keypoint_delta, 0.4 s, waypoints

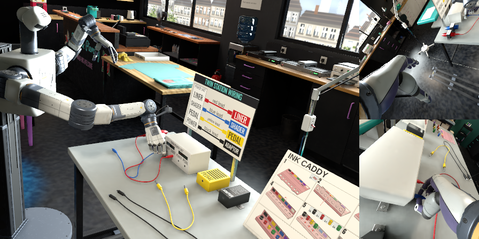R -10 705 1399, 19 97 15, 36 7 -93, 1, tips 15 34 106, 19 56 108, 7 45 63, -10 43 56, -22 41 51. L -383 404 1901, 0 100 0, -100 0 6, 96, tips 15 12 123, 21 -106 124, 4 -106 125, -13 -107 122, -28 -104 102. Base. Camera 726, 4 35 94, 99 -11 0

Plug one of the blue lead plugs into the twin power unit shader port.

R507500504501500496498500504t501505498i501494497m500500500r500500500l501499501 L500500500
